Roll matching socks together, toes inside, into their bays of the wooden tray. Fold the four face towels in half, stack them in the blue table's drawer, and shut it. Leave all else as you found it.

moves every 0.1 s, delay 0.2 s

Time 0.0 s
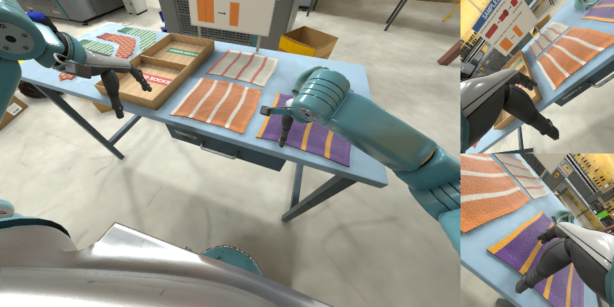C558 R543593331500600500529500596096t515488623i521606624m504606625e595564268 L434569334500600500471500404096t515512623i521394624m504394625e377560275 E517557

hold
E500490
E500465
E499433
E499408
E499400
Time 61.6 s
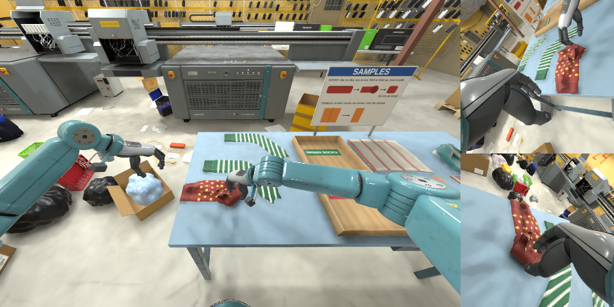C543 R506629331500600500429500570036t515521625i521572625m504572625e592572290 L430606339500600500427500431046t515484625i521423625m505423625e383577262 E500542

hold
R500503500
R500507500
R500512500
R500514501
R500514500
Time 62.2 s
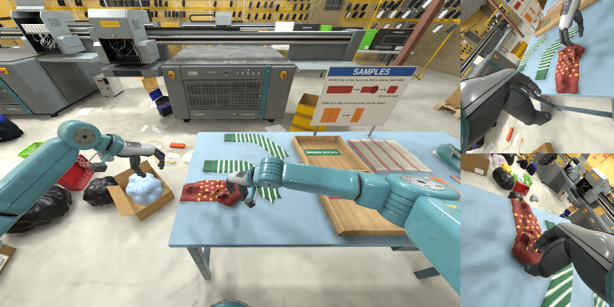C543 R506631331500600500429500570036t515521625i521572625m504572625e592573289 L430606339500600500427500431046t515484625i521423625m505423625e383577262 E500542

R500512500
R501509500
R500506500
R500504500
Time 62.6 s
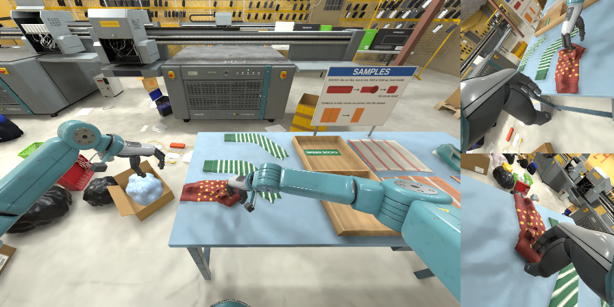C543 R506636331500600500429500570036t515521625i521572625m504572625e591576289 L430606339500600500427500431046t515484625i521423625m505423625e383577262 E500542

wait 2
R500501500500500500500i501500501
hold
R500502500
Rm500501500
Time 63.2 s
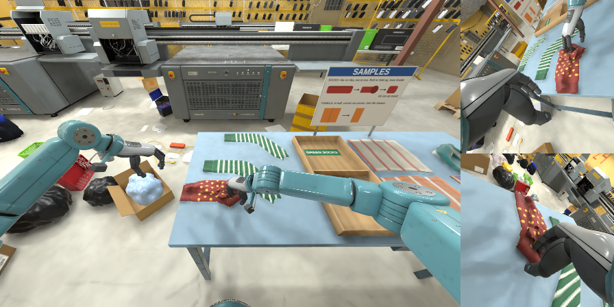C543 R506638331500600500429500570036t515521625i521572625m504572625e591577288 L430606339500600500427500431046t515484625i521423625m505423625e383577262 E500542

Ri500501500
R500503500
hold
Ri500502500m500502501
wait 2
Rt500506499i500496500m500496500
R500502500
R499502501t500506500i500495500m500496500
Ri500495500m500496500
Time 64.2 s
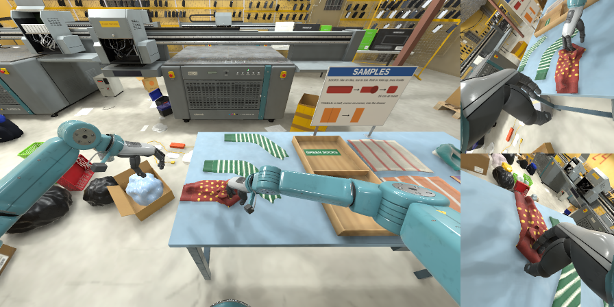C543 R506638332500600501429499570034t515522625i521571625m504571625e590577288 L430606339500600500427500431046t515484625i521423625m505423625e383577262 E500542

R500502500t500503500i500495500m500496500
R500502501t500504500i500495500m500496501
Rt500504500i500495500m500496501
R499502501t500504500i500495500m500496501
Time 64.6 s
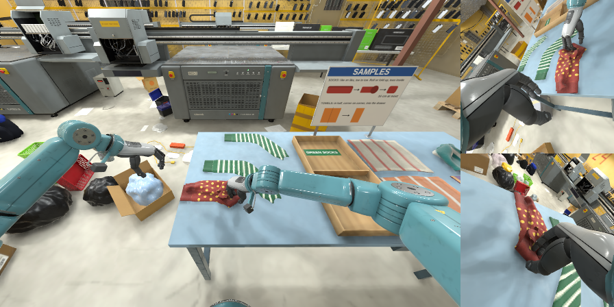C543 R506638332499600500429499570023t515527624i521565625m504566625e590577288 L430606339500600500427500431046t515484625i521423625m505423625e383577262 E500542

Rt500504500i500495500m500495500
Rt500504500i500495500m500495500
R500503500t500504500i500494500m500495500
R500503501t499504500i500494500m500495500
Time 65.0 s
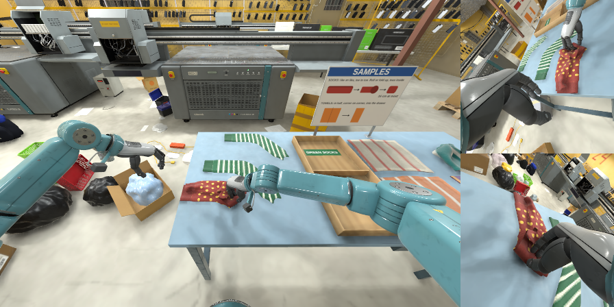C543 R505638332500600500429499570012t516532624i521559626m504560625e589577289 L430606339500600500427500431046t515484625i521423625m505423625e383577262 E500542

Rt499505500i500494500m500495500
R500503500t500505500i500494499m500495500
Rt500505500i500493499m500495500
Rt500506499m500495500
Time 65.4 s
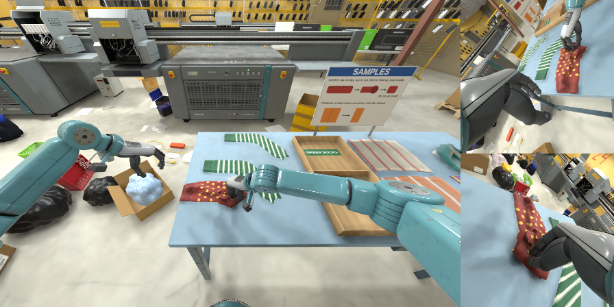C543 R505638333500600500428499570003t515536625i521554626m504554625e589577289 L430606339500600500427500431046t515484625i521423625m505423625e383577262 E500542

Rt500507500m500495500
Rt500507499
Rt500507499
R501503500t501509497i499496499m500498499
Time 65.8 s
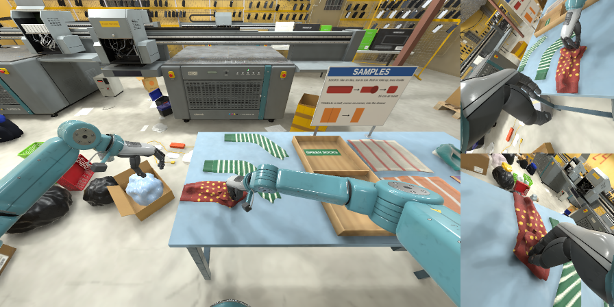C543 R504638333500600500428499570000t515540625i522549625m504548625e589577289 L430606339500600500427500431046t515484625i521423625m505423625e383577262 E500542

Rt503522490i498487494m501494496
Rt505534482i497479489m501490494
Rt506537480i496477488m501489494
hold
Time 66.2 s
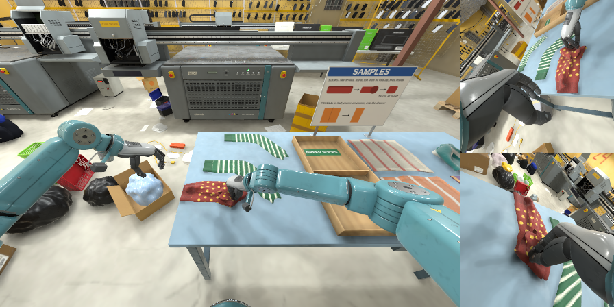C543 R505638333500600500428500570000t514543625i522547625m504546624e589577289 L430606339500600500427500431046t515484625i521423625m505423625e383577262 E500542

Ri496478488
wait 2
R503500500500499500500
R506498500
R509495500500498500500
R509492500500497500500
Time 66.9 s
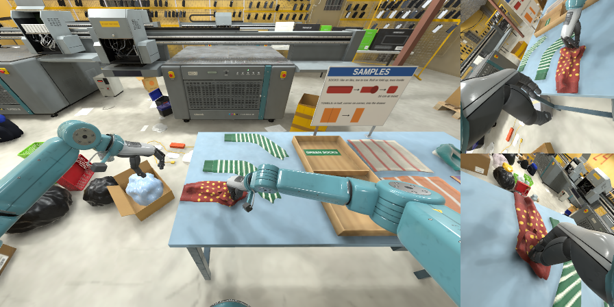C543 R506638333500600500428500569000t513546624i522547625m504546625e590576289 L430606339500600500427500431046t515484625i521423625m505423625e383577262 E500542

R509490500500497500500
R508488501500497500500
R507487501499496500500t506533482
R507488501499495500500
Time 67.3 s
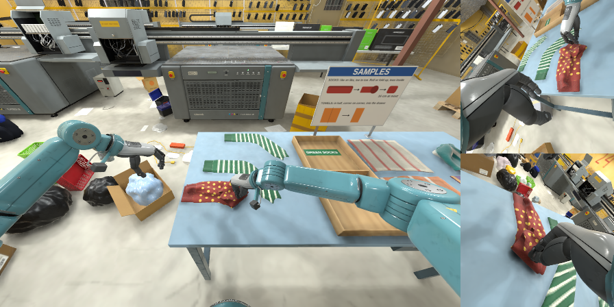C543 R509634333500600500425500566000t513546624i522547625m504546625e594573288 L430606339500600500427500431046t515484625i521423625m505423625e383577262 E500542

R505489501500495500500
R504490501500496500500t502497501i499503501m500505501
R503491501500497500500
R502494501
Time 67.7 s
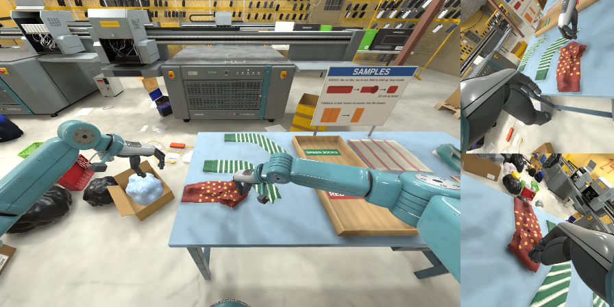C543 R512630333500600500421500561000t513546624i522547625m504546625e596570288 L430606339500600500427500431046t515484625i521423625m505423625e383577262 E500542

R501498500500499500500t501503499i499497499m500501500
Rt501507497i499494497m500499499
R500500500t501504498i500496498m499500500
Rt501501499i500498499m499501501
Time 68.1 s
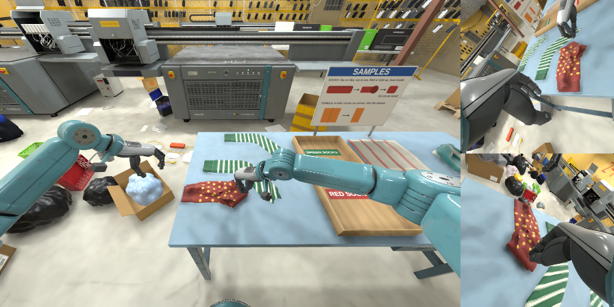C543 R512628333500600500419500559000t514544624i521551626m504549625e597568289 L430606339500600500427500431046t515484625i521423625m505423625e383577262 E500542

hold
Rt501502499
Rt501502499i500498499m500501500
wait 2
R499500500501501500500t500501499i500499500m500502501
R498500500501502501500t500493501i501507502m500509502
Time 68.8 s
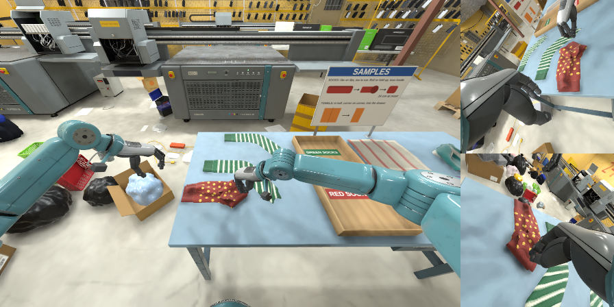C543 R512627333500600500419500559000t514544623i522552625m504549625e597568289 L430606339500600500427500431046t515484625i521423625m505423625e383577262 E500542

R497500500502503503500t500479501i501517502m499521503
R497500500503505503500t500474501i502525501m499524502
R497501500503505503500t500477500i499520500m500521499
R497501500503505504500i499513498m501512498
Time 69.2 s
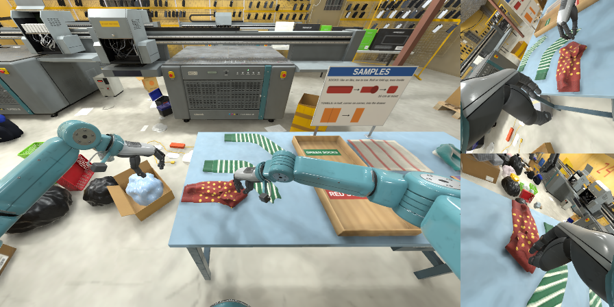C543 R511627333497600502422496562014t514533624i523562627m503562627e597569288 L430606339500600500427500431046t515484625i521423625m505423625e383577262 E500542

R497502499503505504500
R496502500503504503500t501498500i499502499
R495503500503503502500
R494504499502502502500
